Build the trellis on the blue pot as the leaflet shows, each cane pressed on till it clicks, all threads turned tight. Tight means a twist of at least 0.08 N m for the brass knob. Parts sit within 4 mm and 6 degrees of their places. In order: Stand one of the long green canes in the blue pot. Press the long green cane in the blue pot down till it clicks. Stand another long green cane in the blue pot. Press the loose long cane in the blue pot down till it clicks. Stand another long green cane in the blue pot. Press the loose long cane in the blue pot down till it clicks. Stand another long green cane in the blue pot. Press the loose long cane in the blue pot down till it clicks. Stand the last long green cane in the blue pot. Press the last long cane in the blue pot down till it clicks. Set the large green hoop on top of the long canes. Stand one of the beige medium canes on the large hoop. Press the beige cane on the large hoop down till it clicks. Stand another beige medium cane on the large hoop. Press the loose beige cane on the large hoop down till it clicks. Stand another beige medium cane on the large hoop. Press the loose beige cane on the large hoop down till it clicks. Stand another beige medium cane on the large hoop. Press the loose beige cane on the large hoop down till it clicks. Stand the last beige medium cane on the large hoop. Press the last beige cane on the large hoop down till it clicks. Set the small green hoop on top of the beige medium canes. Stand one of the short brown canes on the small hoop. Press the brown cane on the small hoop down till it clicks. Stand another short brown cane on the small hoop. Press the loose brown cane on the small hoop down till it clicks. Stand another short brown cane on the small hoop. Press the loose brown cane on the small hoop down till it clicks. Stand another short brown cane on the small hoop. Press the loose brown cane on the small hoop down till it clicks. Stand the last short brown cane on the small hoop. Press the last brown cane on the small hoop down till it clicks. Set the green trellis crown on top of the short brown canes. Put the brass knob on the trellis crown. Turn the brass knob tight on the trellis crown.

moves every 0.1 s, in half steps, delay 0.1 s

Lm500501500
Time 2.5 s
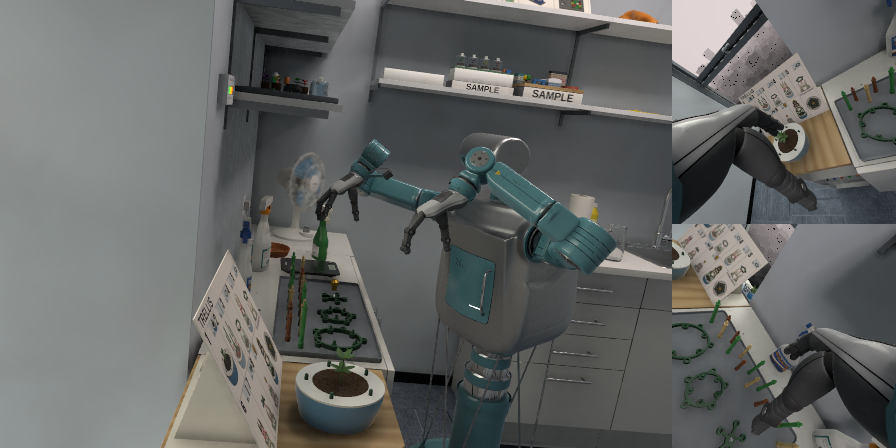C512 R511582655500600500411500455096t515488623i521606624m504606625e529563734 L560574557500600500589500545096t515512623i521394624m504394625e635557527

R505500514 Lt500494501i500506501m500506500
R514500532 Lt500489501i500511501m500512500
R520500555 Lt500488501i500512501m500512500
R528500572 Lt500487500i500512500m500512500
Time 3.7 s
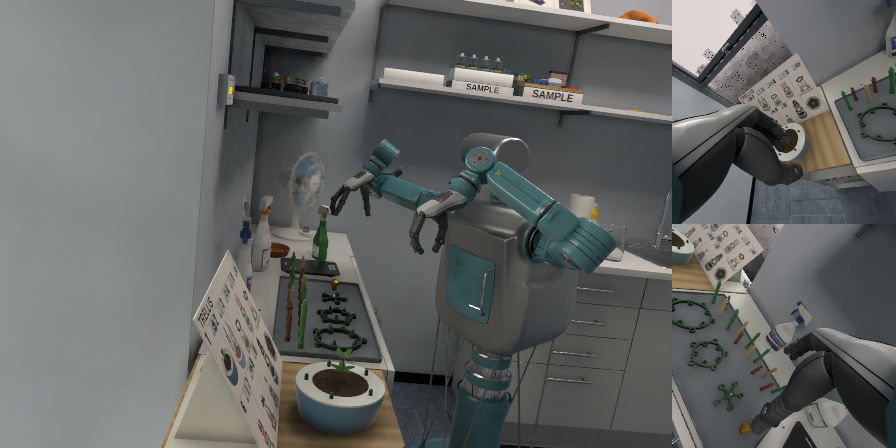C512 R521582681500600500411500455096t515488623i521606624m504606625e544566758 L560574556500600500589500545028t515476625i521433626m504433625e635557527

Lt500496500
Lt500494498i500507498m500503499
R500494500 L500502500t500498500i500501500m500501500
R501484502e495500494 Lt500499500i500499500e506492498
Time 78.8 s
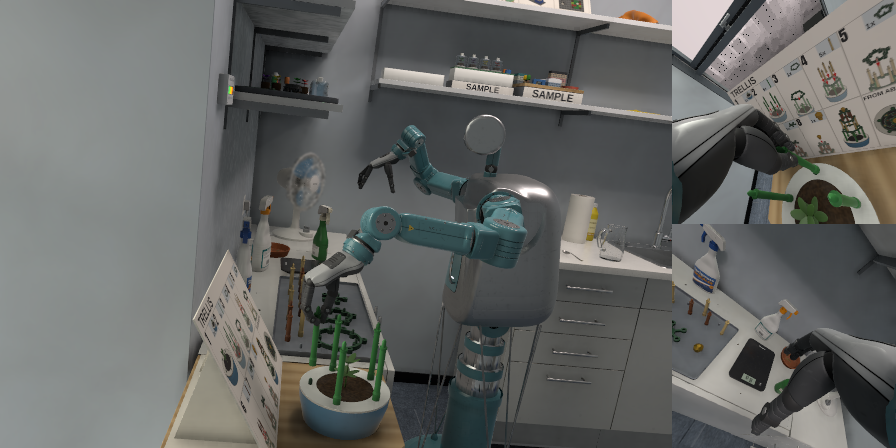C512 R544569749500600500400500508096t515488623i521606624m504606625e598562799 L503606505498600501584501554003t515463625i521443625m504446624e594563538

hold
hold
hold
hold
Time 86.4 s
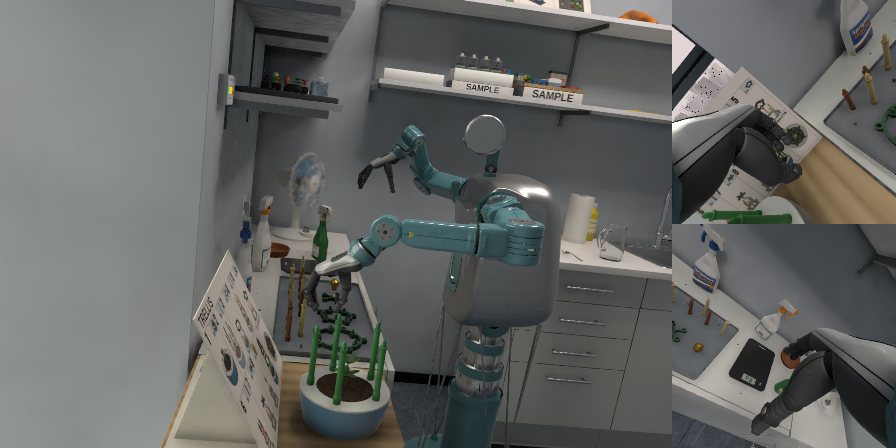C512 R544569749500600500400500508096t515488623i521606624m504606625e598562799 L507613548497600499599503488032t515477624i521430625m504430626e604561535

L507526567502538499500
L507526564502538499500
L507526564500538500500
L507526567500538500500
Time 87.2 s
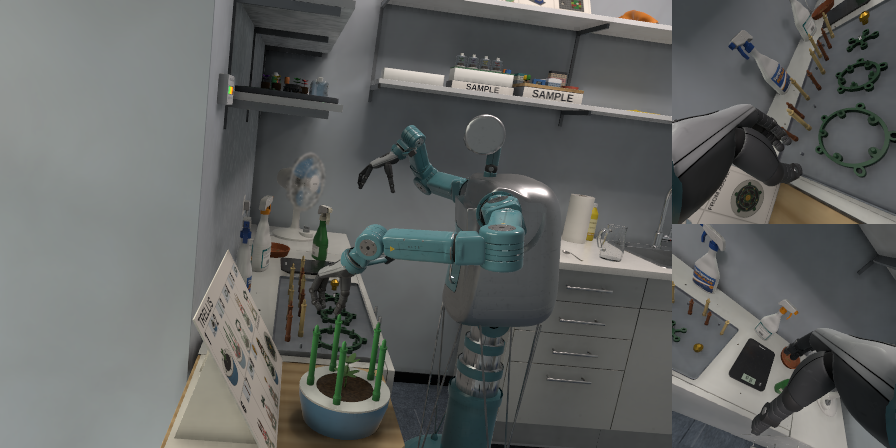C512 R544569749500600500400500508096t515488623i521606624m504606625e598562799 L510625579499600500575501434032t515477624i521430625m504430626e594566538

L508532578500538500500
L507532584499538498500
L508534588499538498500
L508536588500534500500
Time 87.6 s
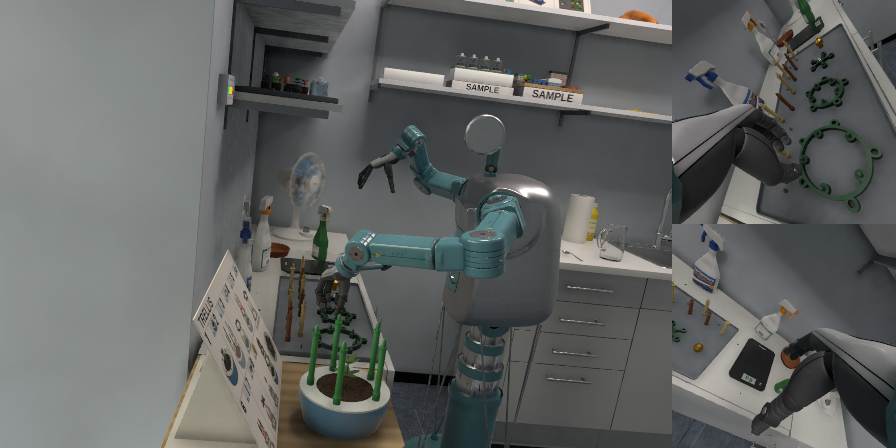C512 R544569749500600500400500508096t515488623i521606624m504606625e598562799 L512631594499600500556500417032t515477624i521430625m504430626e588571541

L508530576500526500500
L507522557502516499500
L505512531502508499500
hold
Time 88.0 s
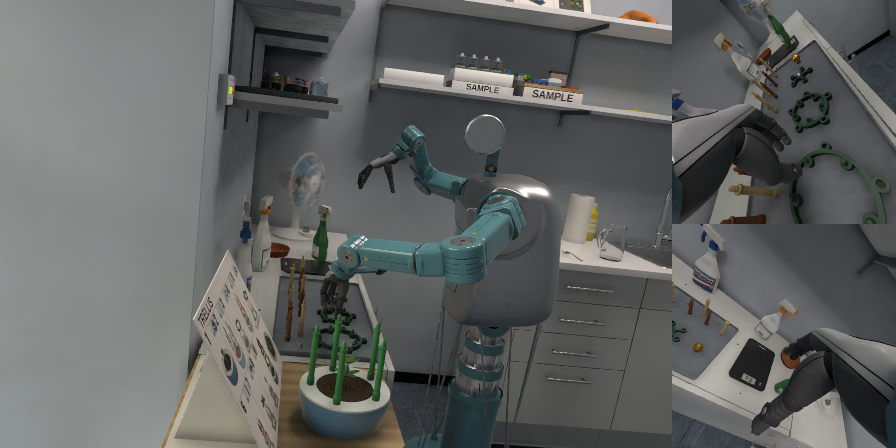C512 R544569749500600500400500508096t515488623i521606624m504606625e598562799 L513637609500600500542500409032t515477624i521430625m504430626e579576546

L500500500
hold
hold
L499524498498500501500
L499548498e495512506
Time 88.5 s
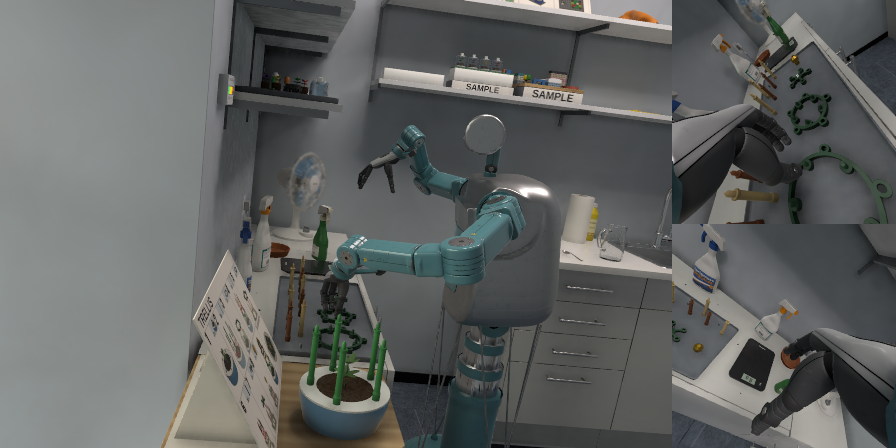C512 R544569749500600500400500508096t515488623i521606624m504606625e598562799 L513639609500600500541500409032t515477624i521430625m504430626e579578547

L499558498e492514509
L500550500
L501538502
L500524500
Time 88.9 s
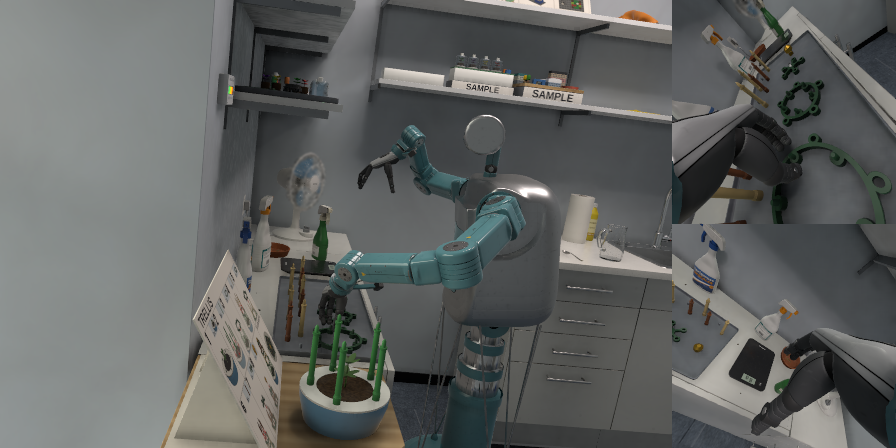C512 R544569749500600500400500508096t515488623i521606624m504606625e598562799 L513650609500600500541500409032t515477624i521430625m504430626e578581548

hold
hold
L500500500
L500500500499500498500
hold
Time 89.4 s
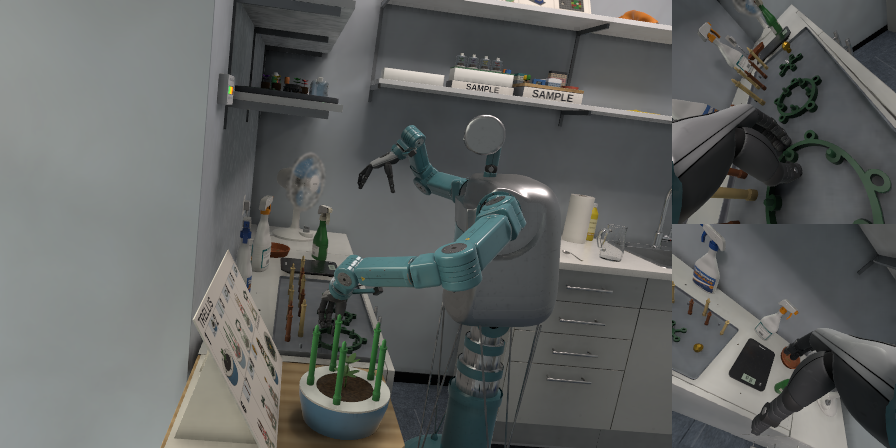C512 R544569749500600500400500508096t515488623i521606624m504606625e598562799 L513651609500600500541500409032t515477624i521430625m504430626e577581549

hold
Lt501489500i501506500m500506501
hold
Lt501489500i501506500m500507501
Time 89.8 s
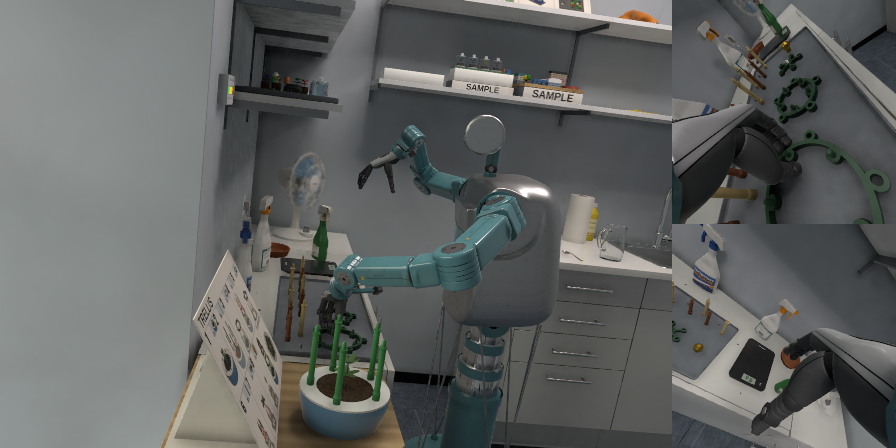C512 R544569749500600500400500508096t515488623i521606624m504606625e598562799 L513651609500600499541499409021t516470624i522434626m504434627e577581549

Lt500493500i500506500m500508500
Lt501490499i500506500m500508500
Lt501486497i500506500m500508499
Lt501482496i500506500m500510498
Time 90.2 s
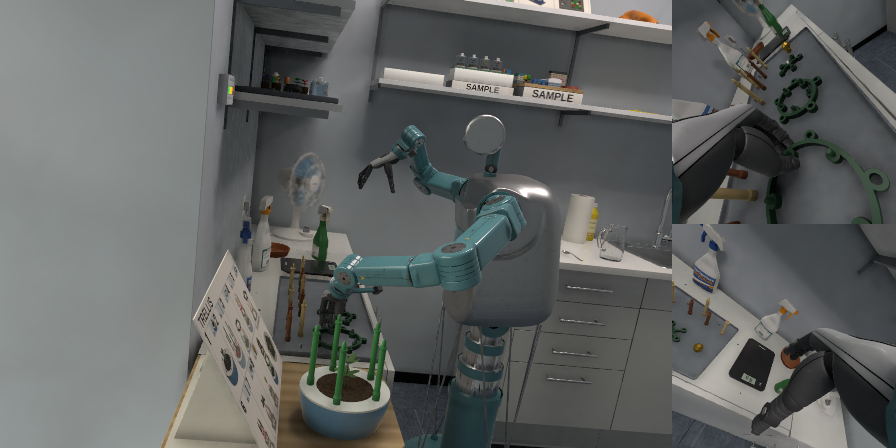C512 R544569749500600500400500508096t515488623i521606624m504606625e598562799 L513651609500600500541500409014t516467626i522437627m504438628e577581549

Lt500483495
Lt499485495
Lt498488496i498508499m501509497
hold
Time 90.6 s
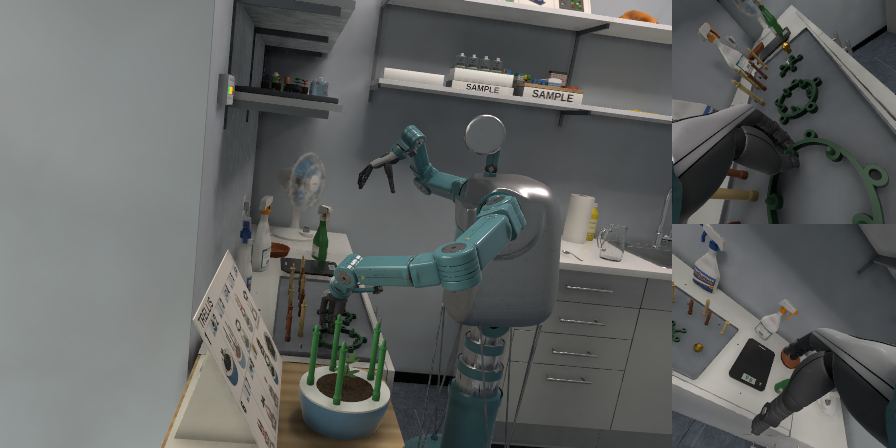C512 R544569749500600500400500508096t515488623i521606624m504606625e598562799 L513650609500600500541500409014t516466626i522437628m503438629e577581549

hold
L500476497
L499444496
L498412491500498500500t498495498
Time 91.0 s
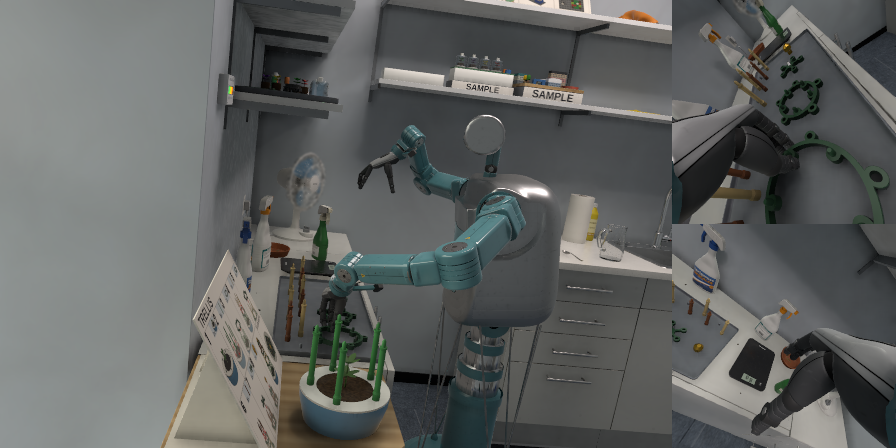C512 R543569749500600500400500508096t515488623i521606624m504606625e598562799 L513647609500600500541500409014t515467626i521438628m503439629e577581548

L500398483500494500500t498492496
L499394468500484500500
L497398452500474500500t498486495
L498410437500466500500t499480494i499506499
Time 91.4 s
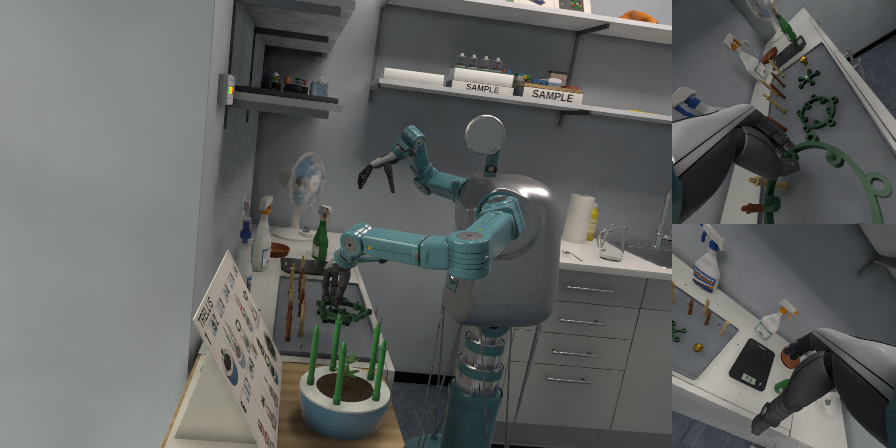C512 R544569749500600500400500508096t515488623i521606624m504606625e598562799 L513624602500600500551500414014t514469625i521440628m503440629e583571543

L498426430500462500500t500479493
L497442425500462500500
L498454422500462500500
L496464421500462500500t498495500
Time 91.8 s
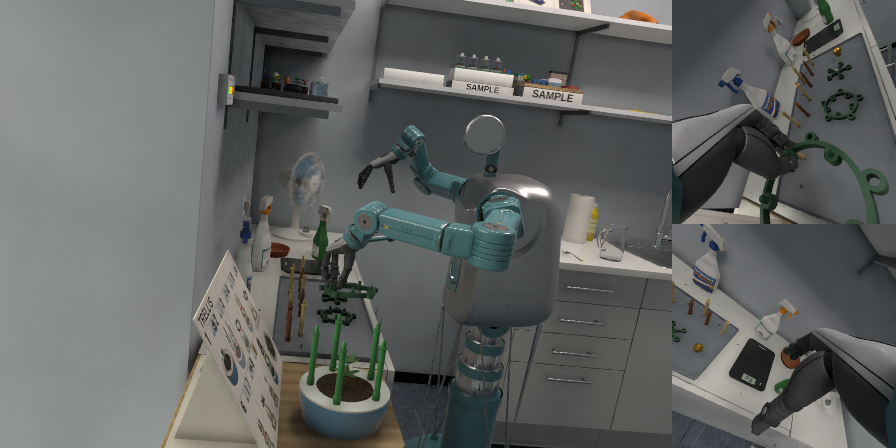C512 R544569749500600500400500508096t515488623i521606624m504606625e598562799 L512611589499600500570500429013t513466624i520438628m503438629e591566539

L498472422500462500500t499493500
L496478424500462500500t500489499
L497482425498460501500t502481496
L497486425498460501500t502478494
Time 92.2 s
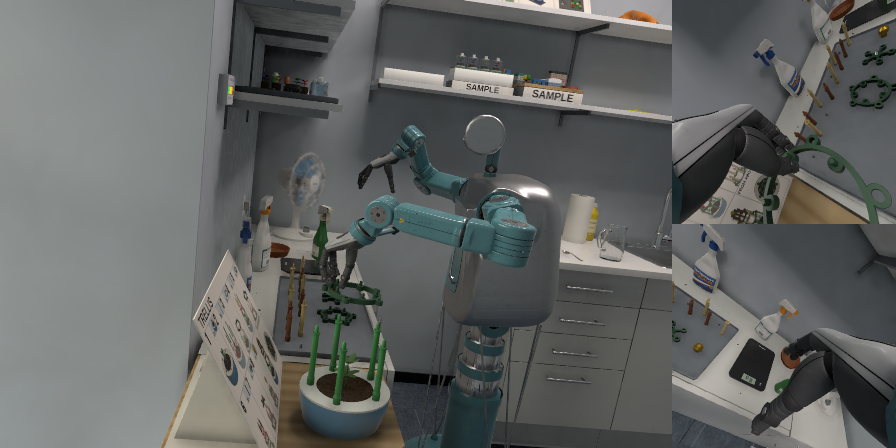C512 R544569749500600500400500508096t515488623i521606624m504606625e598562799 L512605570499600500589500455014t513469627i520441628m503440629e601561536

L498486427500462500500t502480494
L498486427500462500500
L498488427500462500500
L497488428498462501500
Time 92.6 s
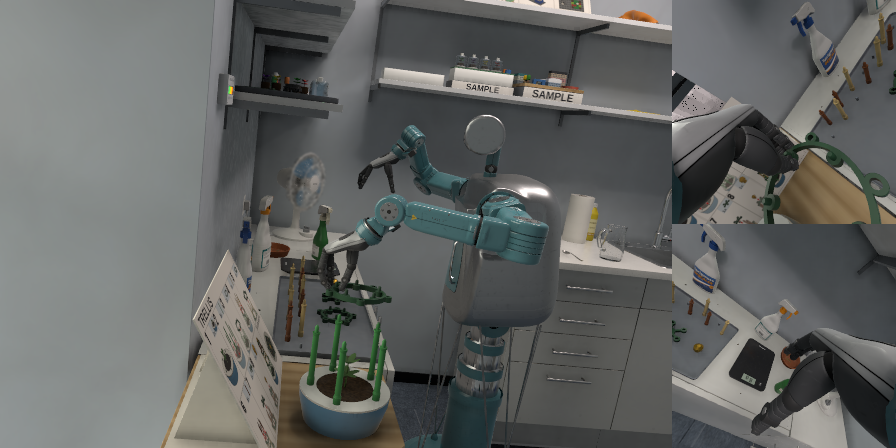C512 R544569749500600500400500508096t515488623i521606624m504606625e598562799 L512602554499600500598501482014t513467626i520439628m503439629e606559535

L497486428498462501500
L498486427500460500500
L499486424500460500500
L498486422500462500500
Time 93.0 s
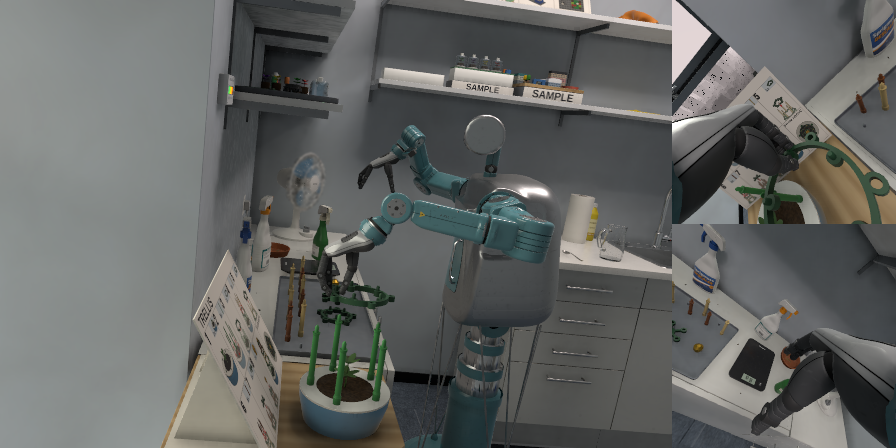C512 R544569749500600500400500508096t515488623i521606624m504606625e598562799 L511599539499600500599501511014t513467626i520438628m503439629e608558534

L496486421500462500500
L497486418500462500500
L496482414498462501500
L495482409498462501500
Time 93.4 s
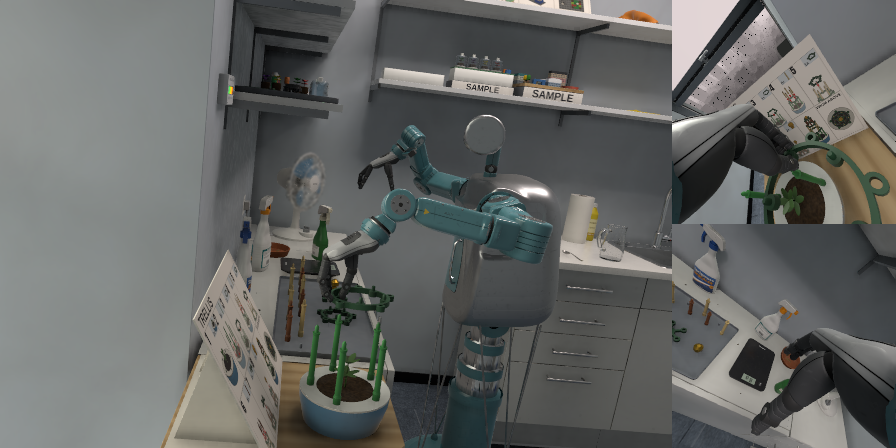C512 R544569749500600500400500508096t515488623i521606624m504606625e598562799 L511597523499600500594501535014t513467626i520438628m503439629e606558535

L495484402497462500500
L496488399499464498500
L496496404500468500500
L498518432498480501500e475502503
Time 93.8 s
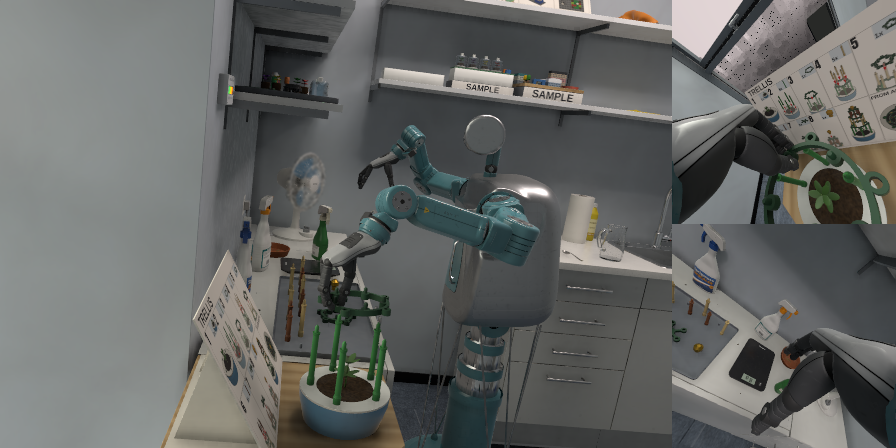C512 R544569749500600500400500508096t515488623i521606624m504606625e598562799 L510594503499600500581501559013t513467626i520438628m503439629e600560536

L498536464498490501500
L499528486
hold
hold
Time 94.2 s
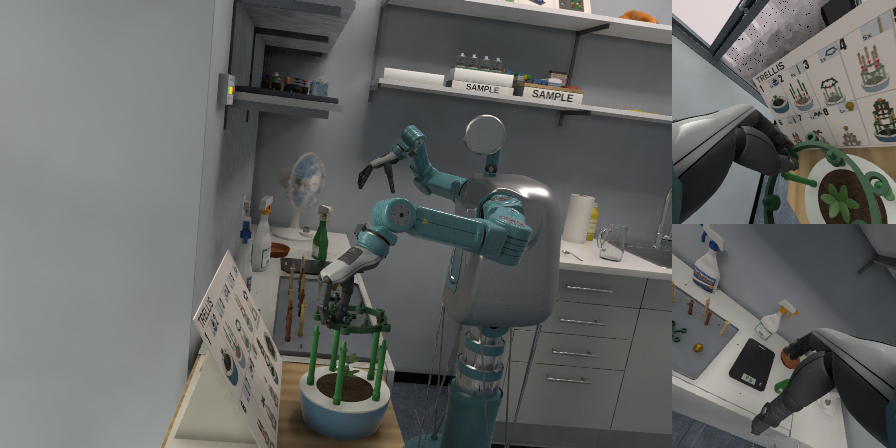C512 R544569749500600500400500508096t515488623i521606624m504606625e598562799 L510599495499600499577501564013t513467626i520438628m503439629e596561537

hold
hold
L504504502499498506500
L507508502503496510500
L505510504503498508500
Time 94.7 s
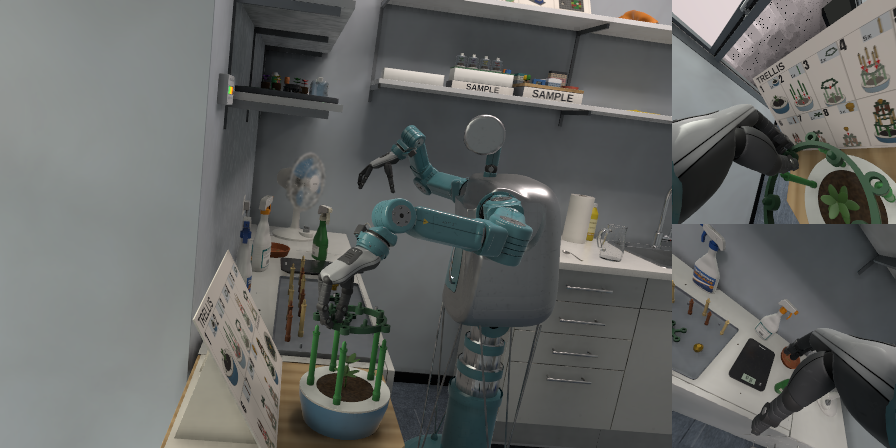C512 R543569749500600500400500508096t515488623i521606624m504606625e598562799 L510600496496600499576504565013t513467626i520438628m503439629e599561536

L501510502
L498512501
L500512500
L502510499
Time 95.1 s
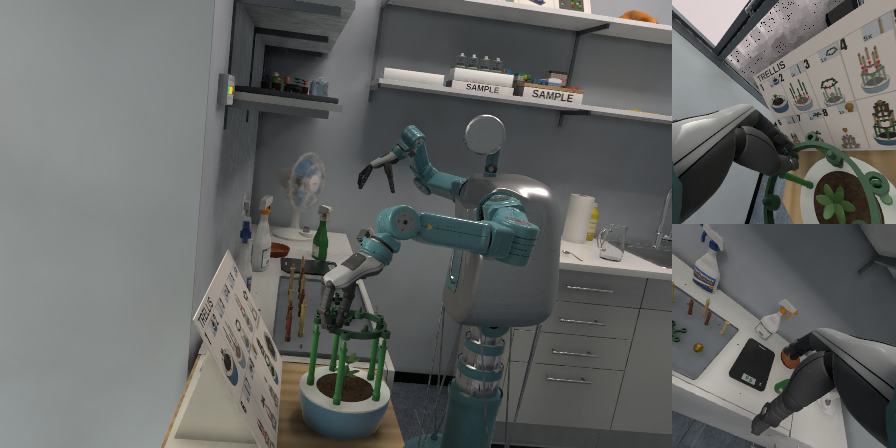C512 R544569749500600500400500508096t515488623i521606624m504606625e598562799 L510602496494600500576505565013t514467626i520438628m503439629e600561536

L499510498
L500510500
L501510502
L500508500
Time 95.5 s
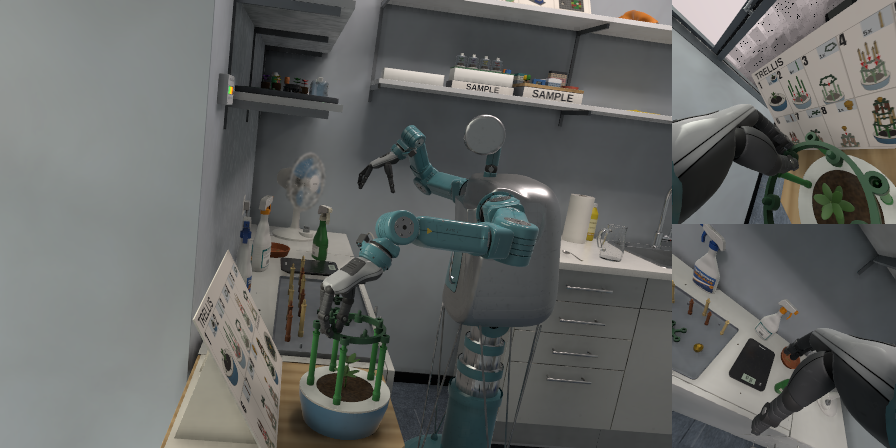C512 R544569749500600500400500508096t515488623i521606624m504606625e598562799 L510604496494600500576504565013t514467626i520438628m503439629e600561536

L499508498
L500510500
L501510502
L501508502
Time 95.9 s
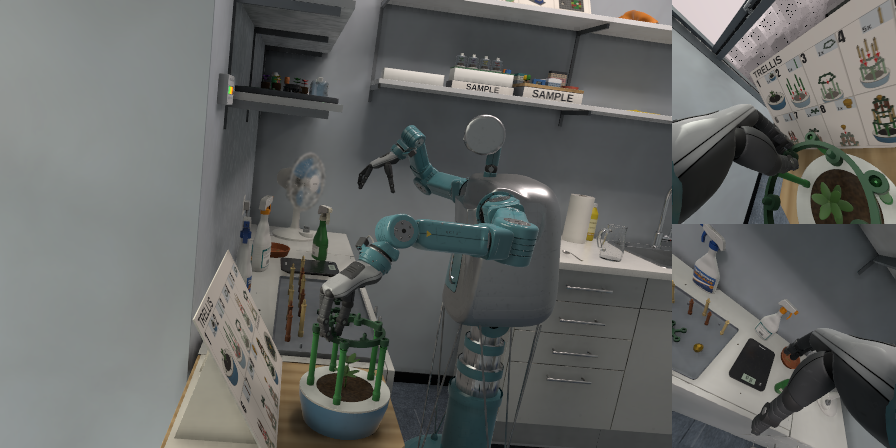C512 R544569749500600500400500508096t515488623i521606624m504606625e598562799 L510606496494600500576505565013t514467626i520438628m503439629e600561536

L500506500
L500504500500500500500
L500500500
hold
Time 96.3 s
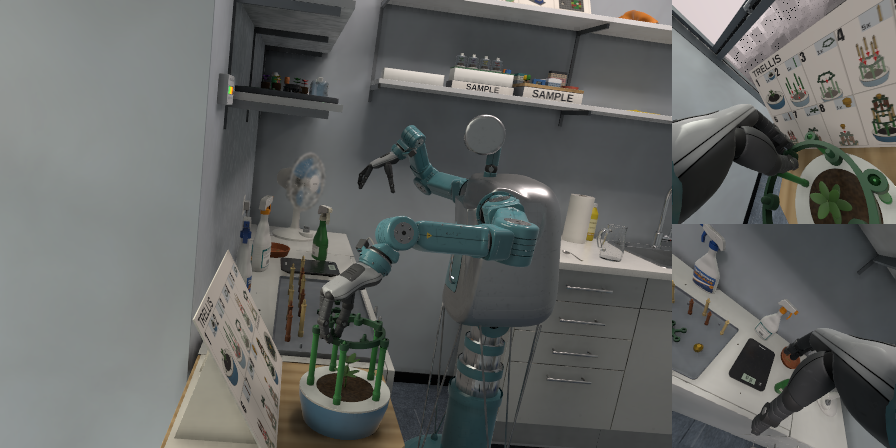C512 R544569749500600500400500508096t515488623i521606624m504606625e598562799 L510606496494600500575505565013t514466626i520438628m503438629e601561536

hold
Lt499497499i500506499m501507498
Lt500499500i500502500m500502500
Lt500500499i500499500m500499500
Lt500500499i500498500m500498500
Lt500501499i499497500m500498499
Lt500502500i499497500m500497499
Lt501504500i499490500m500496499
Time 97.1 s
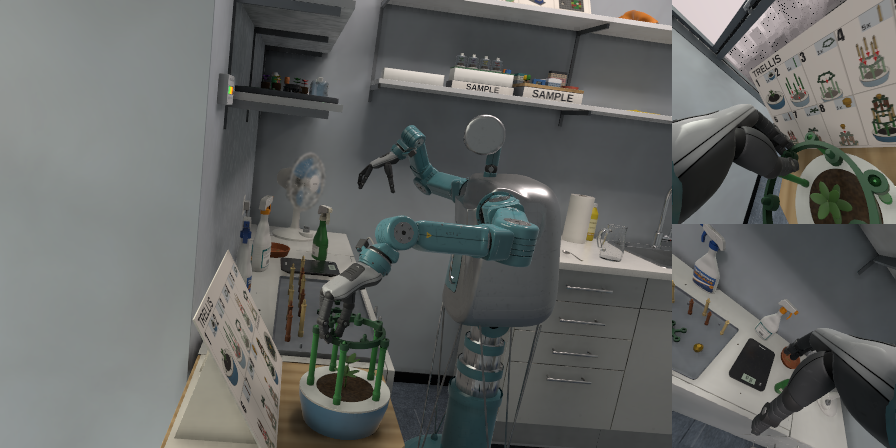C512 R544569749500600500400500508096t515488623i521606624m504606625e598562799 L510606496494600500576505565018t513469625i520437628m503436629e601561536

Lt501507500i500488497m500495498
Lt501510499i501488494m501492497
Lt501506499i502493496m501495498
Lt501502499i501499499
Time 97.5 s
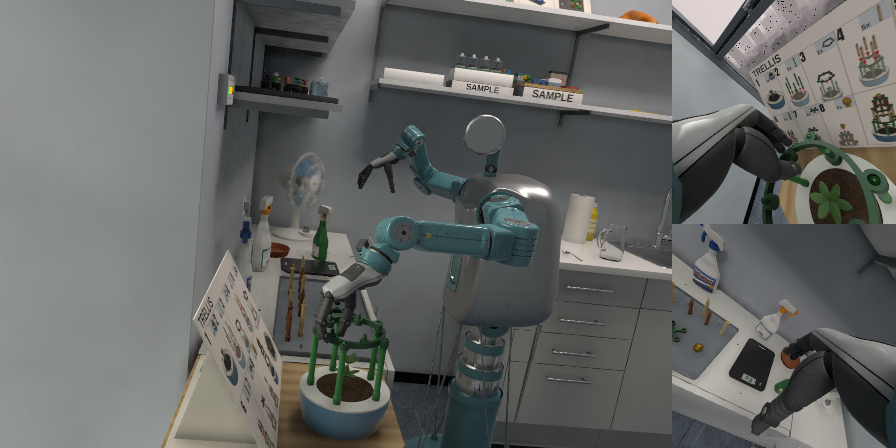C512 R544569749500600500400500508096t515488623i521606624m504606625e598562799 L510606496494600500576505565034t514477625i520428625m504429626e601561536

hold
Li500503501m500501500
Lm500501499
hold
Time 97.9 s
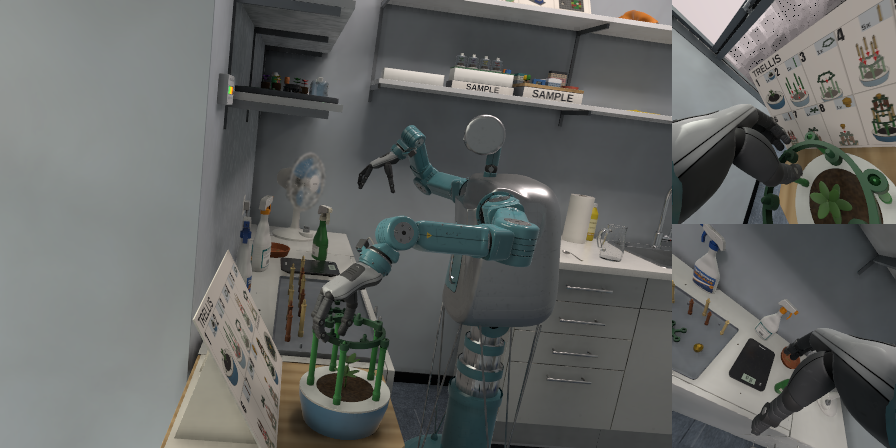C512 R544569749500600500400500508096t515488623i521606624m504606625e598562799 L510606496494600500575505565034t515478624i521428626m504429625e601561536

hold
L500476503t500496500i500506500m500505500
L497456512500502500500m500504500
L491468546500506500500t500496500i500506499m500504500
L487494581500510500500t500496500m500503500
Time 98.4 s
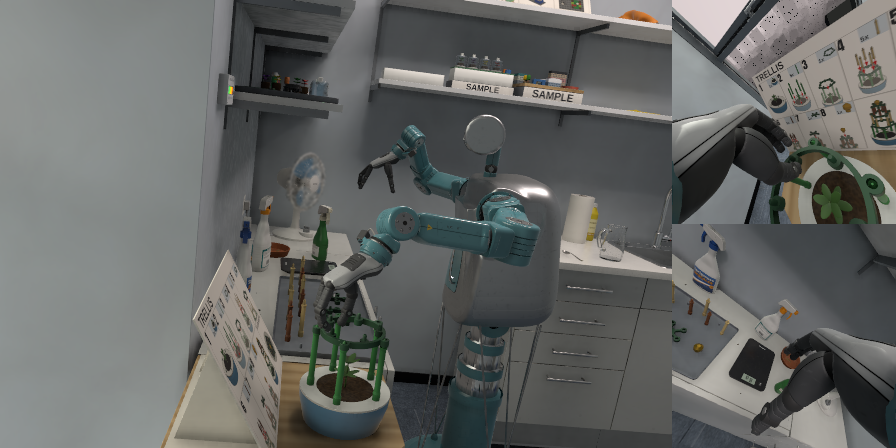C512 R544569749500600500400500508096t515488623i521606624m504606625e598562799 L509600500493600500577505564025t515474624i521434626m504433625e601560536

L485510598499512498500t500498500i500503499m500501500
L483516602499516498500t501491498i500507499m500503499
L483520602500518500500t500499500i500499500m499500500
L484520603500518500500t500491498i500504499m500503499
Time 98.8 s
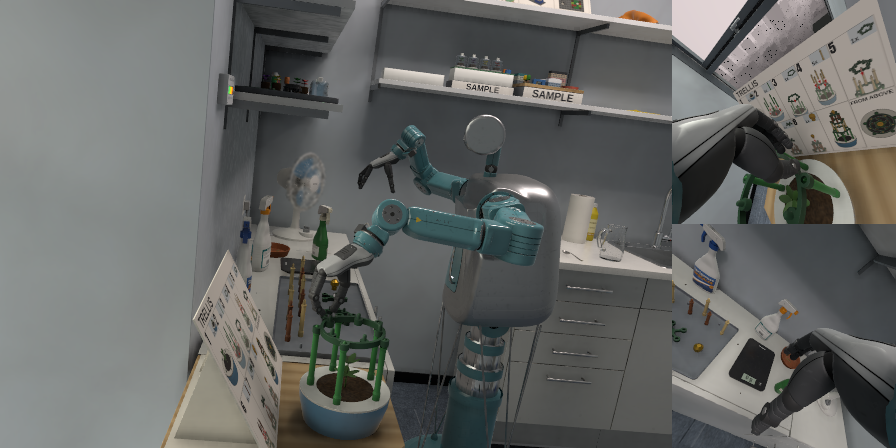C512 R544569749500600500400500508096t515488623i521606624m504606625e598562799 L506603518494600499582505557016t516469623i521439624m504436625e603560535

L484518603500520497500t499503501i500496501m500500501
L483518602500522497500
L483520602500522500500
L483520602500522500500m500499500
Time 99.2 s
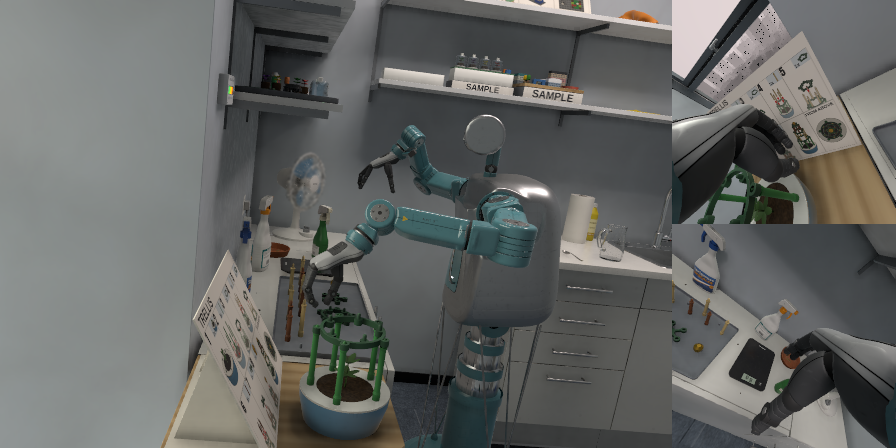C512 R544569749500600500400500508096t515488623i521606624m504606625e598562799 L502607543495600500591505542020t515470624i521436625m504436625e599562536

L483518602499522498500
L483518602499522498500e464514512
L483518602499522498500e461510514
L483518602500520500500
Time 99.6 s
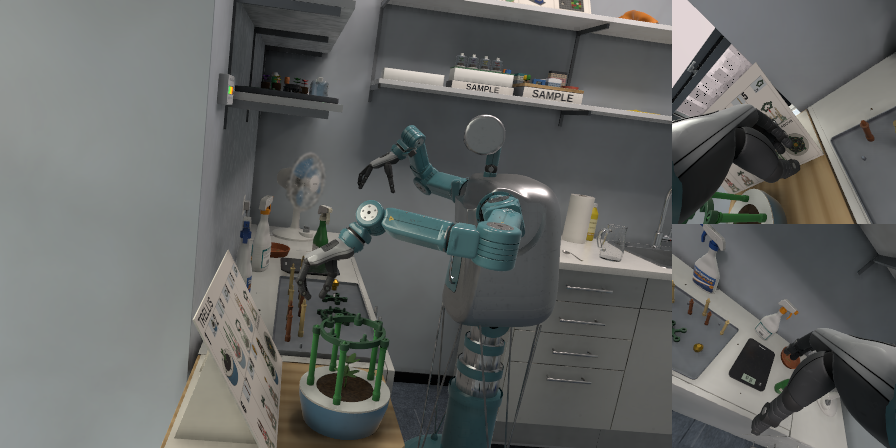C512 R544569749500600500400500508096t515488623i521606624m504606625e598562799 L499611565496600499596504527021t515471624i521435625m504435625e591565539

L483518602500520500500
L484520601500518497500
L485518598500516497500
L485516591500512500500
